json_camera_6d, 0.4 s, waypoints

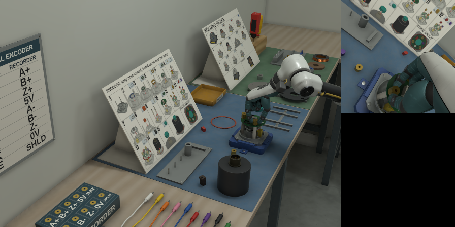R 286 20 1450, 0 89 45, -90 -20 39, 3, tips 14 34 124, 16 60 125, 6 44 64, -10 41 57, -22 41 52. Base. Camera 797, 0 -89 -46
{"arm": {"position": [0.286, 0.020, 1.450], "rotation": [-0.437, 0.403, -0.804, -0.900, -0.196, 0.390], "gripper": 0.003, "thumb": [0.014, 0.034, 0.124], "index": [0.016, 0.060, 0.125], "middle": [0.006, 0.044, 0.064], "ring": [-0.010, 0.041, 0.057], "little": [-0.022, 0.041, 0.052]}, "base": [0.000, 0.000, 0.000]}

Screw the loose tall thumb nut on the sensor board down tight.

{"arm": {"position": [0.286, 0.020, 1.450], "rotation": [-0.935, 0.163, -0.314, -0.354, -0.433, 0.829], "gripper": 0.000, "thumb": [0.018, 0.048, 0.119], "index": [0.019, 0.042, 0.119], "middle": [0.006, 0.045, 0.063], "ring": [-0.010, 0.043, 0.055], "little": [-0.021, 0.041, 0.051]}, "base": [0.001, 0.000, 0.000]}
